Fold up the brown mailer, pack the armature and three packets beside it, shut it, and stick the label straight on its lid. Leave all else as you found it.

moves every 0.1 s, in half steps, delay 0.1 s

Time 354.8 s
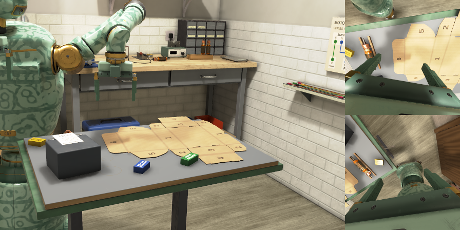C515 R362555532499600500401499490110e291504530 L456573557499600500599501511110e465500626

hold
R500494502 L500494502e496490501
R499480504e500478510 L498480502e490468501
R499464504498500500500e499460518 L499464504498500500500e488450502
R499450504e499450522 L499452504e488440502
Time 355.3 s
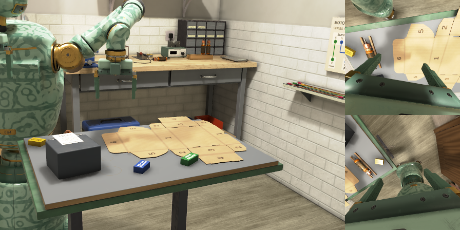C515 R362552532499600500401499489110e291502531 L456570557499600500599501511110e464497626

R499444504e500446524 L501444504e488440502
R500450500e499450522 L500450500e492448501
R500458500e501458518 L500458500e498456498
R500464500e500462514 L500464500e502458498
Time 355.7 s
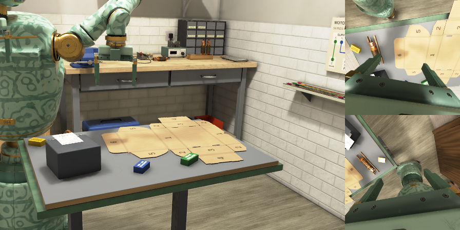C515 R362540532499600500401499489110e291491536 L456559557499600499599501511110e461484627

R500462500e500460514 L500462500e502456498
R500460500e500458516 L498460500e500456498
R500464498e500460514 L498462500e501458496
R499476496e500466510 L500474498e505462491
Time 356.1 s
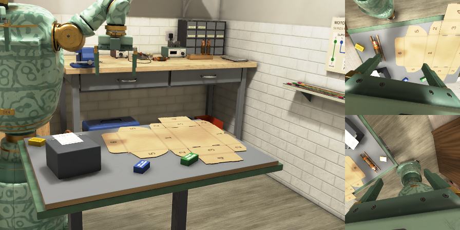C515 R362532532499600500401499489110e291482540 L456550557499600499599501511110e461474626

R500490498502500500500 L502490498502500500500e505480491
hold
hold
hold
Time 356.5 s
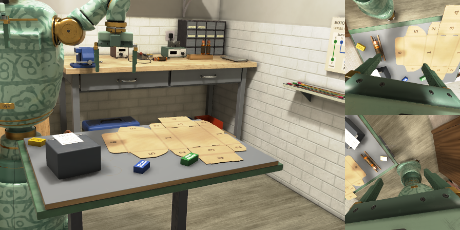C515 R362530532499600501401499489110e291478541 L456548557499600500599501511110e462469624

hold
hold
B501504505
B502511513
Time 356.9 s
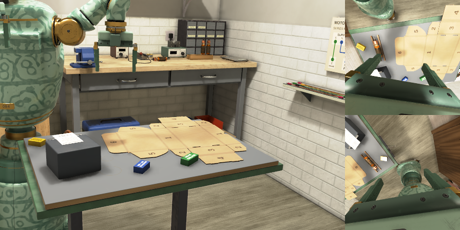C515 R363530532499600501401499489110e291478541 L456548557499600500599501511110e462469624

B504519524
B505527534
B506534543
B508540550
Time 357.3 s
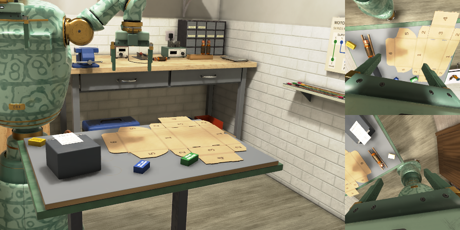C515 R380530533499600501402499481110e305478537 L472548566499600500598501520110e470469632

B509546558
B509552564
B509556569
B509558572
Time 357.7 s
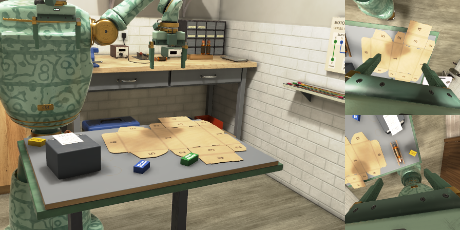C515 R420530541499600501407499463110e343478531 L504548590499600500593501537110e488469654

B509559574
B509559574
B509559573
B509557571
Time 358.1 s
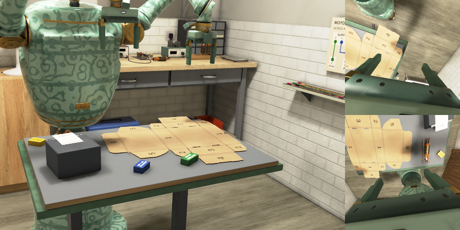C515 R465530562499600500418499443110e392478534 L536548628499600500582501557110e506469687

B509554567
B508549562
B508544555
B507538547
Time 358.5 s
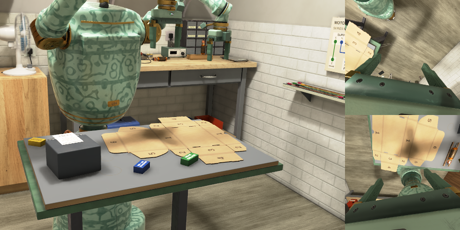C515 R500530588499600500431499428110e435478547 L556548668499600499569501573110e516470719

B506531539
B505523530
B503515520
B501508509
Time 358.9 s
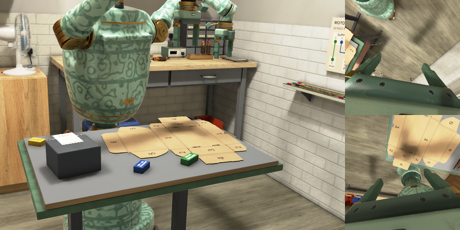C515 R517530605499600500439499421110e460477559 L564548690499600499560501580110e518470740

hold
hold
hold
hold
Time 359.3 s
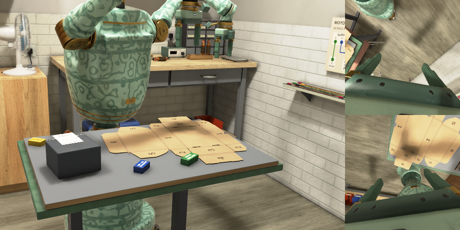C515 R518530606499600500440499420110e463477560 L564548692499600499560501580110e518469742

hold
hold
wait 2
R499500504502502500500
R497504509506504499500
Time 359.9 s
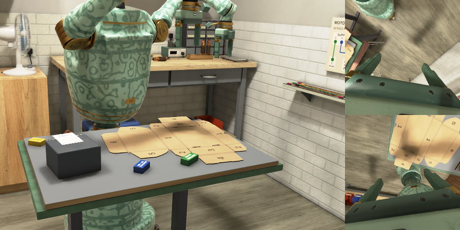C515 R518530606499600500440499420110e463478560 L564548692499600500560501580110e518469742

R496508517510506500500e499504494
R496510525516510502500e499504494
R495510533522514501500e498508488
R494512541529518504500e496510484
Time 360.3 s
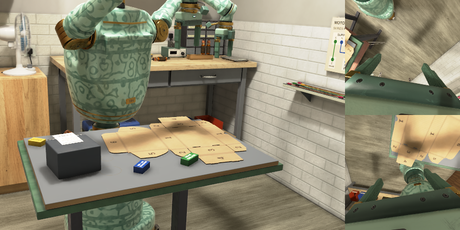C515 R517532610499600508436505424110e463479559 L564548692499600500560501580110e518469742

R493510550533522505500e497516482
R491506558540528508500e499520480
R490500564546534513500e496522476
R490492568551542519500e494522475
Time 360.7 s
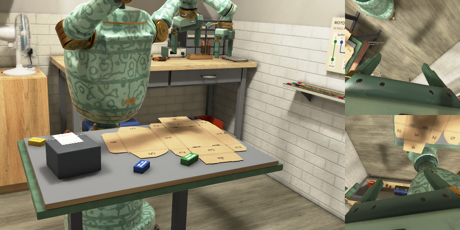C515 R516534623498593536421521442110e462483554 L564548692499600499560501580110e518470742

R493484572554548524500e496526474
R497472571560554533500e496530472
R504460564563560541500e491534467
R512452553566564551500e489532469
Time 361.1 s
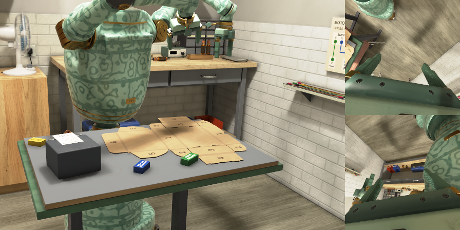C515 R515531636501574567404519479110e461487550 L564548692499600500560501580110e518469742

R522448539570568560500e487534468
R536448523569572568500e487538468
R545456503570572576500e487538470
R554470482571572584500
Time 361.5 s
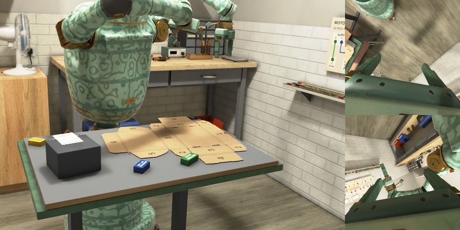C515 R520520645519537591409473530110e459494544 L564548692499600499560501580110e518469742

R558488459572574590500
R558514443571574592500
R552540429567572593500
R541564421565572593500
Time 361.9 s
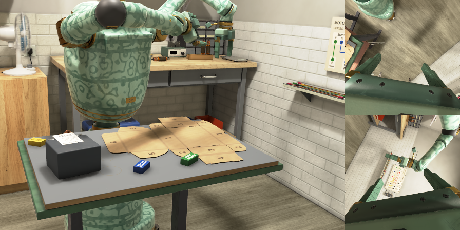C515 R532518638554514583472410533110e456502538 L564548692499600499560501580110e518469742

R524586417560572592500
R504604417554570589500
R481616418547570586500
R460620423541568583500
